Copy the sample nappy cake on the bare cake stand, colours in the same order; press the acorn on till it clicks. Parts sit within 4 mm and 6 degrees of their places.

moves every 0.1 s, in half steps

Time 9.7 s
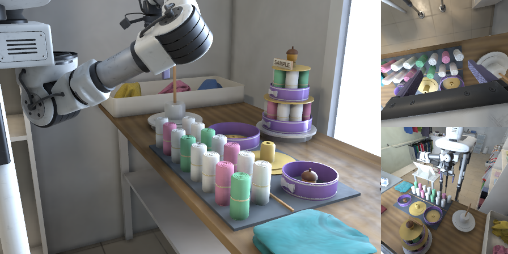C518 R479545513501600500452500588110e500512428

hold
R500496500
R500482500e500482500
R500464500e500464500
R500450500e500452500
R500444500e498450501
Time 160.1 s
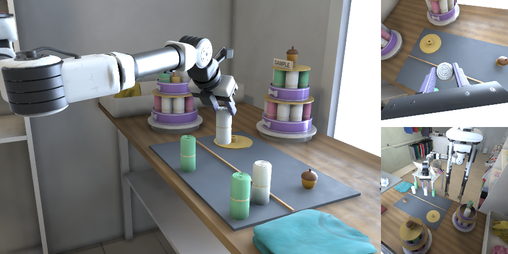C518 R527565492536575556586498448040e443529393

R459456598501464502500
R458456599500464500500
R459454598502464499500
R459454598502464499500
R458456596500464500500
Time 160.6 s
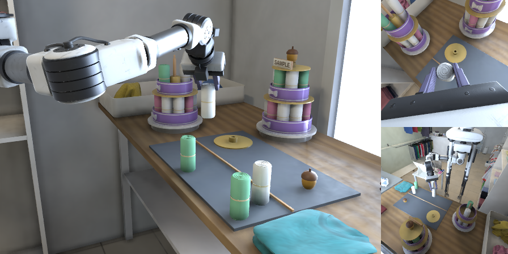C518 R516553517516574565598499478040e456526406

R459456598500464500500
R459456598501464502500
R458454596501464502500
R460454595500466500500
R460456595502466499500
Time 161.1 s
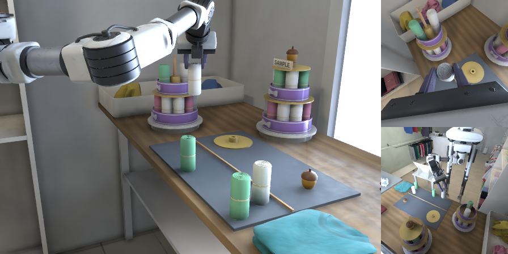C518 R506542542494574566600499509040e468522425

R458456596502464499500
R459456593500464500500
R459454593500464500500
R460454595500466500500
R460458592500466500500
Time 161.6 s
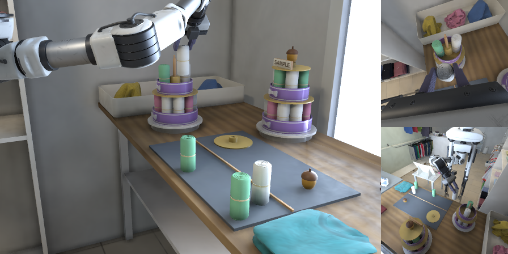C518 R496531564475574562593499537040e475517452

R463460586500468500500
R470468568500474500500
R480478548500482500500
R490488524
hold
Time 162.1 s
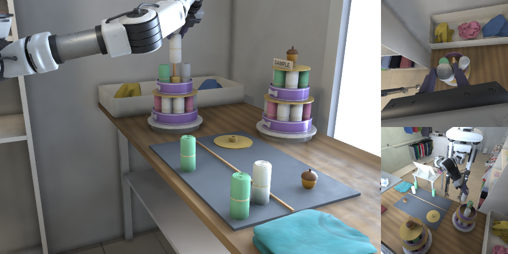C518 R488523582461574555582500558040e474513473

hold
hold
hold
hold
R493502515
R488508528
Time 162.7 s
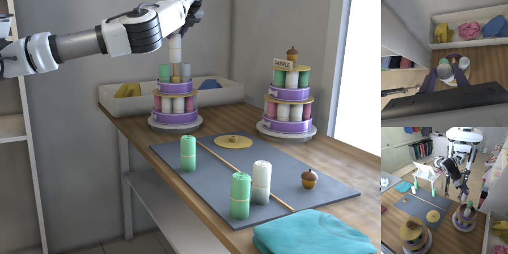C518 R488523582462574555582500558040e474513474

R488516528
R493524517501500502500
R496528508
R500534503
R500548500
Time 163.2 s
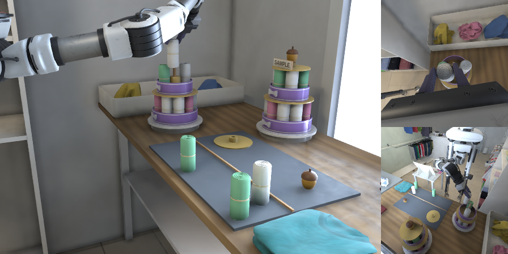C518 R486529587461574555582500558040e474516476

R500562500
R500570500
R502570499
R502562499
R500550500
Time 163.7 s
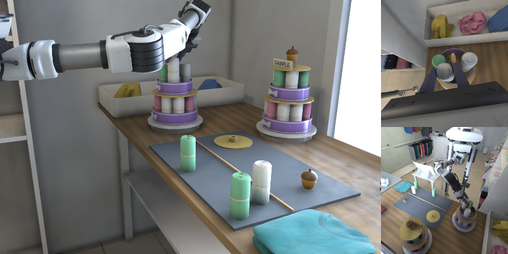C518 R486546587461574555582500558040e476526473

R500538500
R499526498499500498510
R499514498500500500507
hold
hold
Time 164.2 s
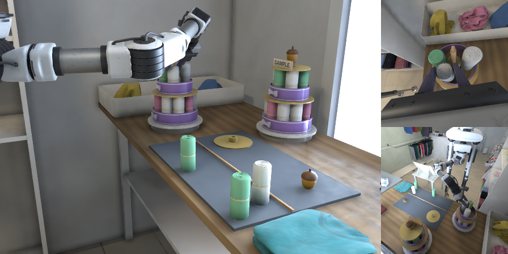C518 R486552587461574555582500558042e476529472

hold
hold
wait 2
R501480502
R502462496500502500500
R506458467500512500500
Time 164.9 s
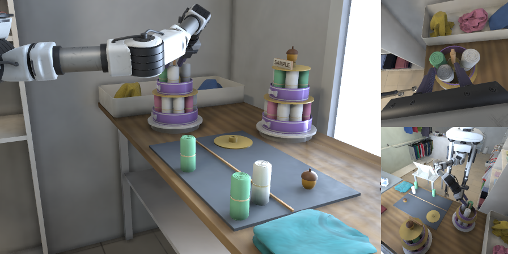C518 R486548586461574555582500557047e476527472

R512474435499524498500
R518496411500534500500e498488376
R516518402500538500504e490498369
R517534397500540500500
R517538397500540500500
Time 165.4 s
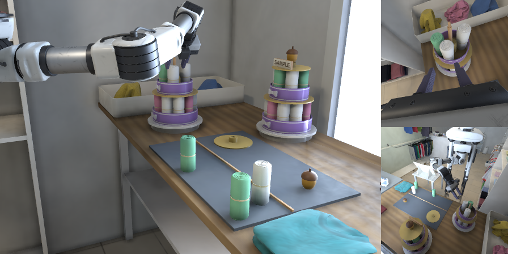C518 R490548565479574564595499532047e474525444

R519538396500540500500
R517538397500540500500
R519538396500540500500
R519540396498540501500
R519540396498538501500
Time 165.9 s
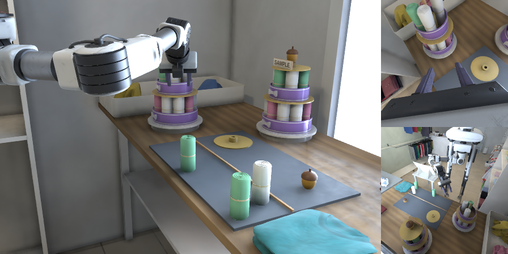C518 R495558538504574567600499496051e462526414

R519538396500538500500
R518540394500540500500
R518540394500540500500
R518538394498540501500
R520538394497540500500
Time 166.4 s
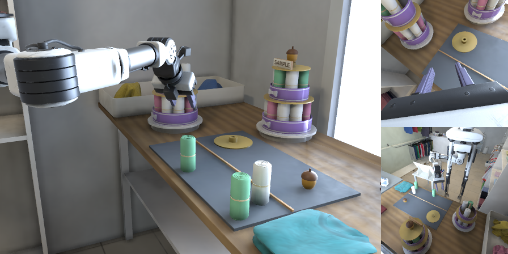C518 R500568511526574562592499462051e444526394

R519540396497538500500
R517538400500536500500
R513530419500530500500
R509520444500522500500
R505510472
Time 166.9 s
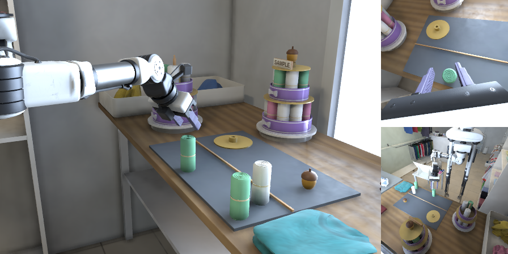C518 R504577489543574552578499437051e428528383

hold
hold
hold
R500510500
R500522500498502501500
R500532500
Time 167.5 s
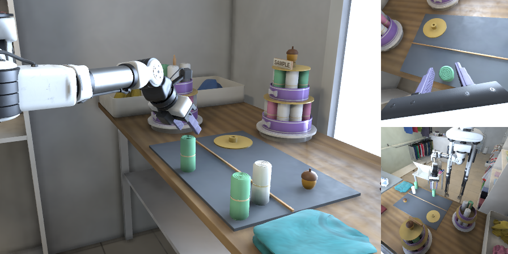C518 R504579488543575551577499436051e428529383

R500534500
R498532501
R498526501
R500516500
hold
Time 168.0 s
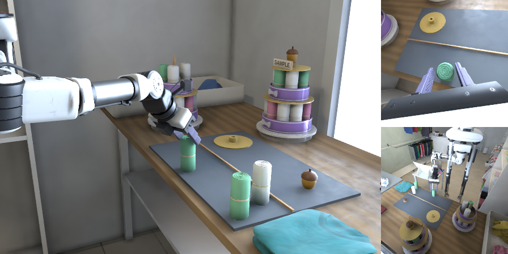C518 R504586488544575550576499436051e428533383

hold
R500500500500500500479
hold
hold
hold
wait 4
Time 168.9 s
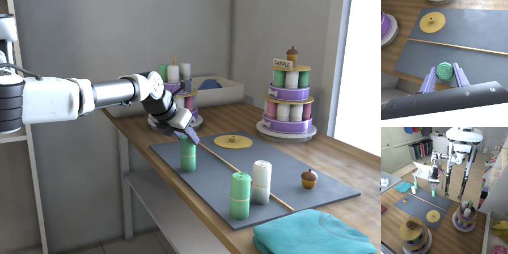C518 R504586488544575550576499436040e428534383

R500484507
R500466520500498500500
R497446544
R497436564499496498500
R495430580
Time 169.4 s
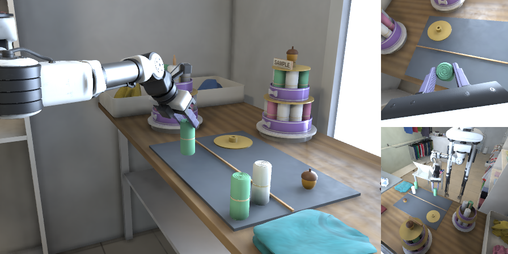C518 R503577496543575551577498437040e434529386

R496432587500496500500
R493434591
R495436592500496500500
R496438594502496499500
R496438594502496499500e558454574
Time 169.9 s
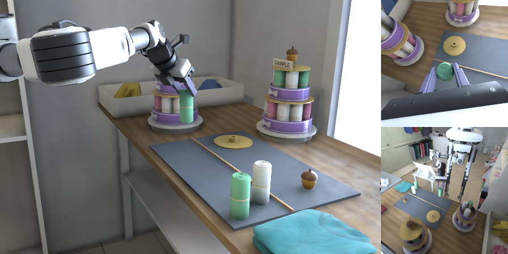C518 R502560519541575552579498439040e451519401

R496438594500496500500
R496438594500496500500
R496438594500496500500
R496438594502496499500
R493438593502496499500
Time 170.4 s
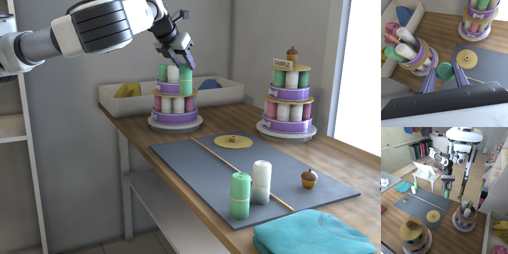C518 R501544543539575554582499442040e464508422

R496440594502496499500
R496438594500496500500
R496438594500496500500
R495440592500496500500
R496444587502496499500
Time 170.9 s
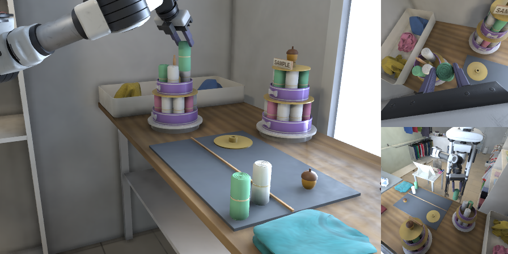C518 R499527570537575555584499446040e469499445

R496454570e508492570
R498468548502498499500e511512553
R500484524e509516530
hold
hold
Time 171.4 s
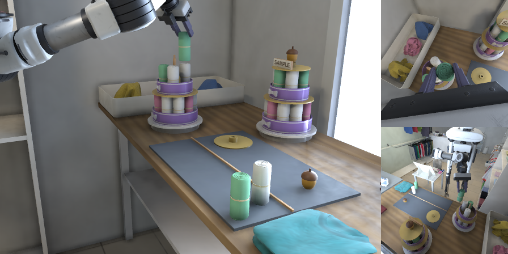C518 R498521578536574556585499447040e471500457

hold
hold
R499504516
R498506531
R496510542
R495510545
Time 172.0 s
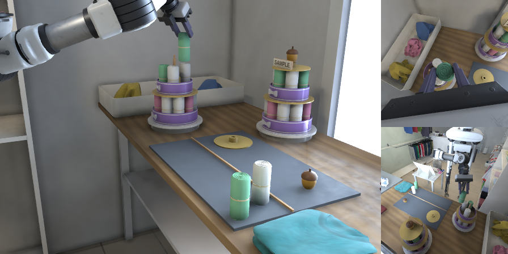C518 R498522582536574556585499447040e471500462

R497512544
R498516538
R499522526
R500526510500500500500
R501532502
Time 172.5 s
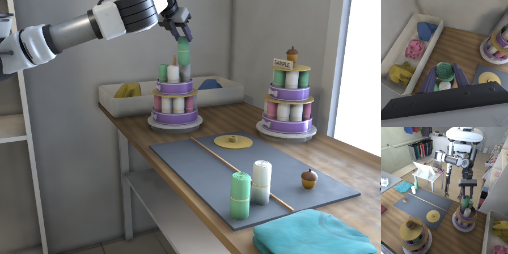C518 R497527591536574556584499447040e472502469

R500536500
R500548500
R499562498
R500568500
R500566500
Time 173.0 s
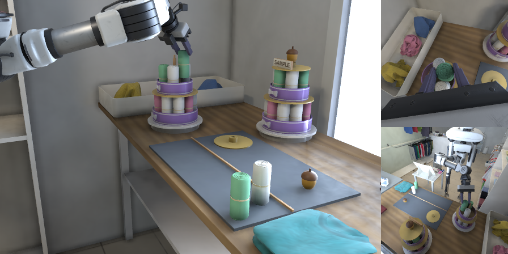C518 R498540591536574556584499446040e473507468

R500556500
R499546498
R499532498
R500524500500500500510
R500514500498500501506
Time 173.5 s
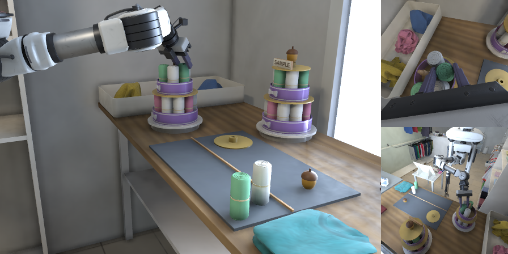C518 R498551591537574556584499446040e475512467

hold
hold
hold
hold
hold
hold
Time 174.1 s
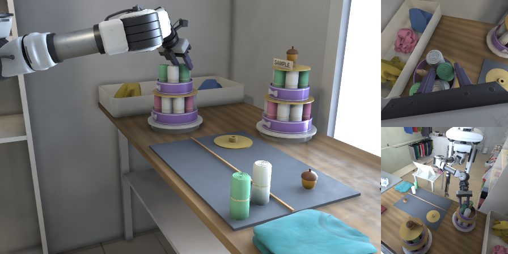C518 R498552591536575556584499446046e475513468

R500480500
R502460496
R510450473502502499500
R519458444499506498505
R530482415500510500500
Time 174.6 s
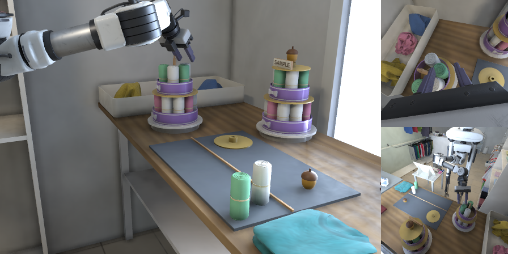C518 R500542584538574555583498444046e474509463

R534508400500512500500
R539524389500512500500
R537528390500512500500
R536528388500512500500
R537528390500512500500
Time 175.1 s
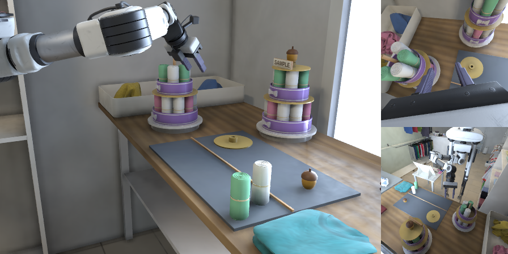C518 R510548556544574551577498436051e471511439

R539528389498512501500
R537528390498512501500
R536528388500512500500
R536528388500512500500
R539528389500514500500
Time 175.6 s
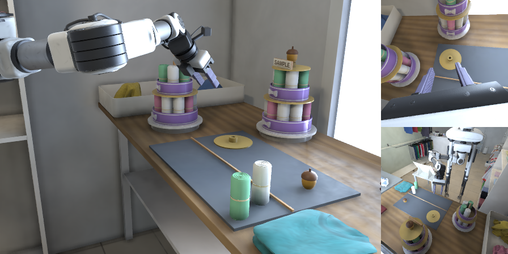C518 R519556527549574546569499428051e462516416

R539526389500514500500
R537528390498512501500
R537528390498512501500
R537528390500512500500
R537528387500512500500
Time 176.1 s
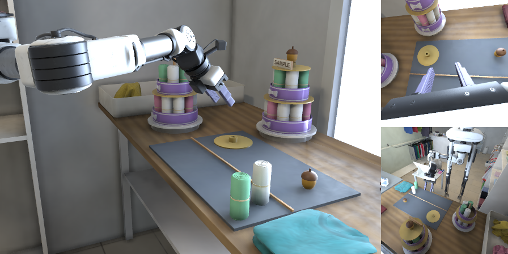C518 R528562502553574540562498421051e450522400

R537528387500512500500e453516455
R537528390500514500500e453512458
R537528390500514500500
R539528389500512500500
R539526389500512500500
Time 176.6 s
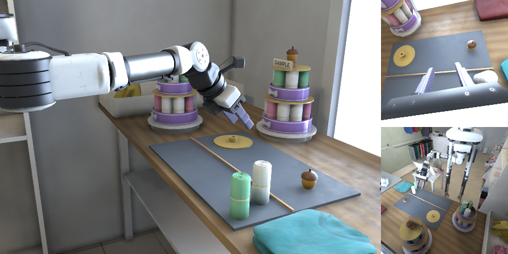C518 R539570470558574534552499415051e439527389

R536528388500512500500
R535528391500512500500
R534526397500512500500
R527522417500510500500
R520514442500508500500
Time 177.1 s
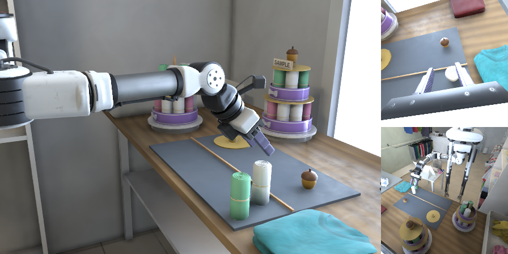C518 R546576447560574529544499410051e432532385

R511508470
hold
R500500500
hold
hold
hold
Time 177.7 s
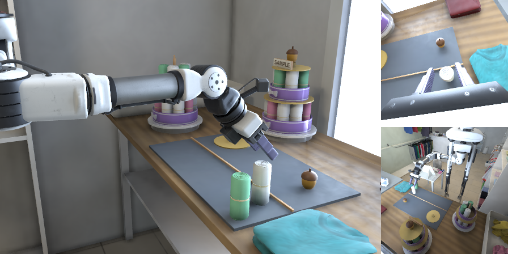C518 R547576443561574528542499409051e431533385

R500510500
R500522500
R500532500
R501534502
R498534501
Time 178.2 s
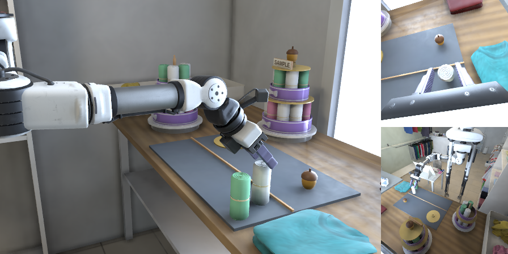C518 R548583443561574528542499409051e431535385

R498528501
R500516500
hold
hold
R500500500498500501479
hold
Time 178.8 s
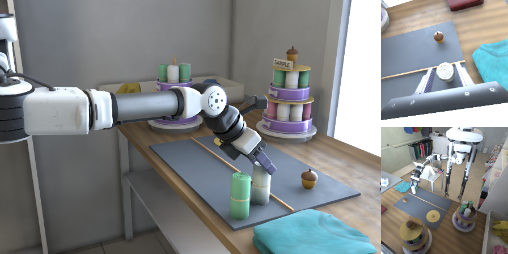C518 R547586443561575527542499409051e431537385

hold
hold
hold
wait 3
R494484509
R489466523500498500500
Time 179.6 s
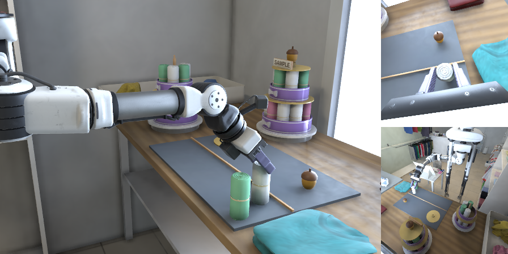C518 R547585443561575527542499409040e431537385

R478450548500494500500
R465444572500492500500
R456444590502490499500
R453448595500490500500
R454452597500490500500
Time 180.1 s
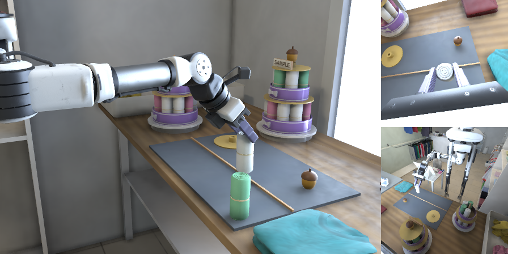C518 R538572462559574531548499412040e433529386

R453454600500490500500
R452456601501490502500
R452456601501488502500
R453456600500488500500
R452458598500490500500
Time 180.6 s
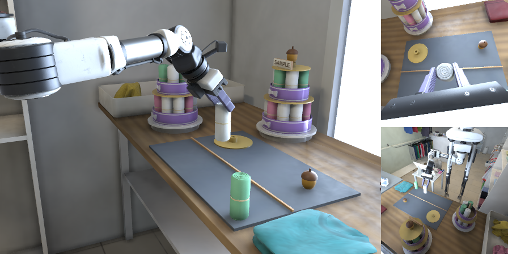C518 R527561485556575536555499417040e441521392

R450456599500490500500
R452456601501490502500e540460543
R453456600500488500500
R453458600500488500500
R452458598502490499500
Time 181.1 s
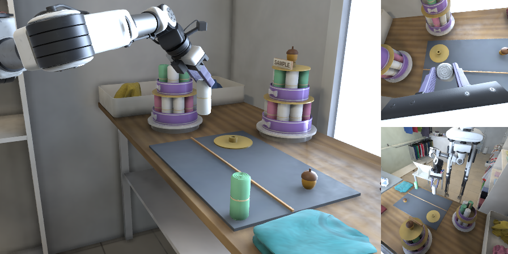C518 R515550510552575541563499422040e452512403

R452458598501490502500
R452456601500490500500
R453456600500490500500
R453456600502490499500
R452458598500488500500
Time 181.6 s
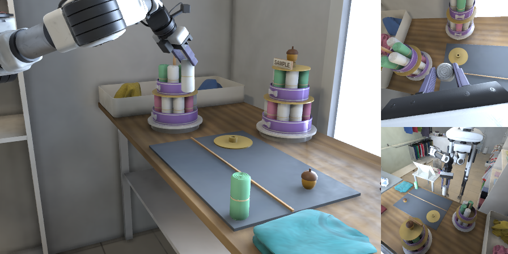C518 R502538538548574546570499428040e462503421

R452456601500488500500
R452456601500490500500e530482590
R452456601502490499500e531498596
R453458600502490499500e524494596
R453460600500490500500
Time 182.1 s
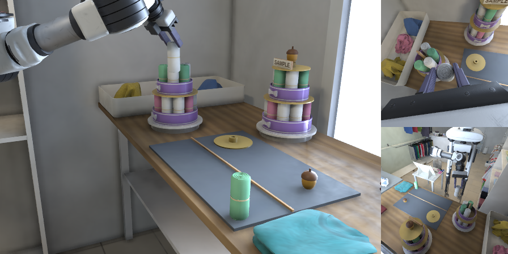C518 R489527564543574551576499435040e469499445

R452462601500490500500e512494602
R452466601500490500500e511510605
R455474596501490502500e504508598
R465490574502492499500
R474504550502494499500
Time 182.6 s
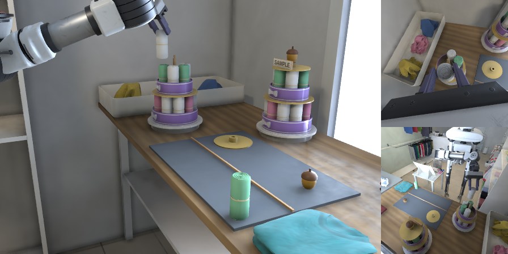C518 R477520588539575554582500442040e470498469

R487508524
hold
hold
hold
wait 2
R505502514
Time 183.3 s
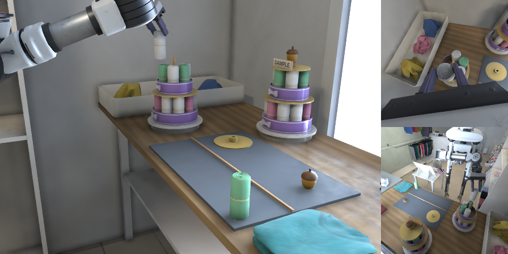C518 R476521591538574555582500443040e470498472

R510506527
R512510541
R514510544
R514512544
R512514538
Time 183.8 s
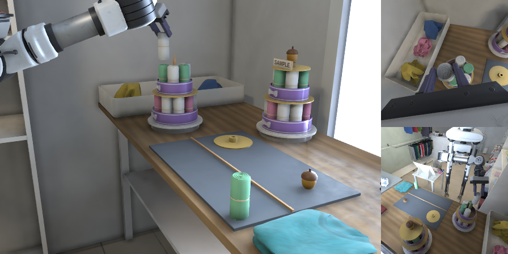C518 R479523600538575555582500443040e469500480

R507522524
R503526510
R501532502
R500536500
R500548500
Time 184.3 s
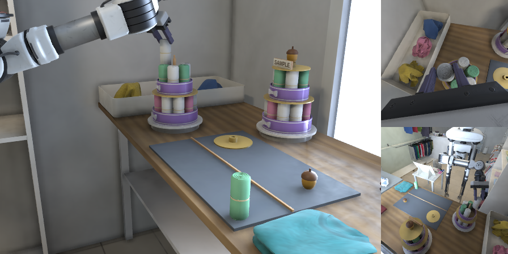C518 R480530604538574555582500443040e470503483

R500560500
R502568499
R500566500
R499558498
R499546498
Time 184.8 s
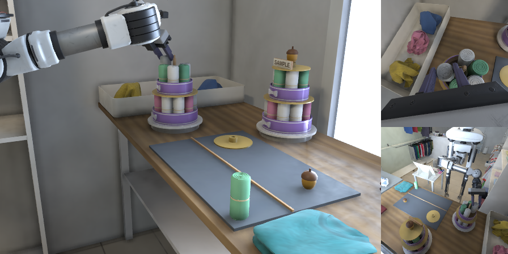C518 R480546604538574555582500443040e472510482

R500534500
R500524500500500500510
R498512501500500500506
R500504500
hold
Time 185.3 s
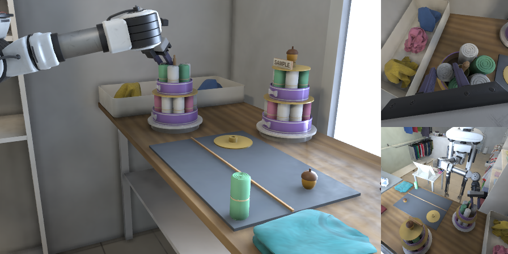C518 R480551604538574555582500443044e473513482

hold
hold
hold
hold
R500480500
R502458499
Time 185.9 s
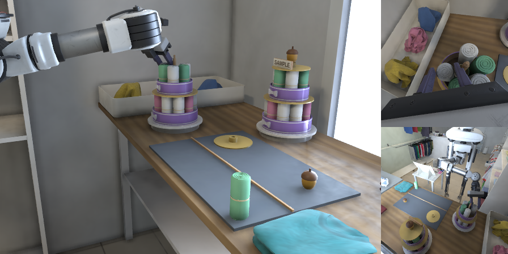C518 R480550604538574555582500443046e473512482

R504430492500502500500
R508420477498504501500
R518444443500508500500
R528484409500514500505
R534514390500518500500
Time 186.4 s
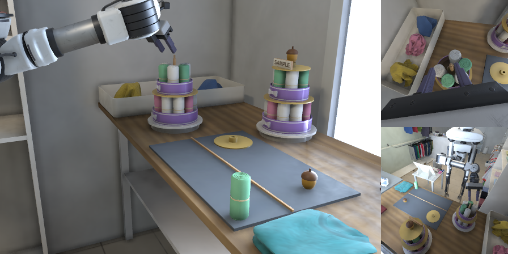C518 R483537596540574553580500440046e472505473

R535524387500518500500
R533528388500518500500
R533528388498518501500
R534528390498518501500
R533528388500518500500
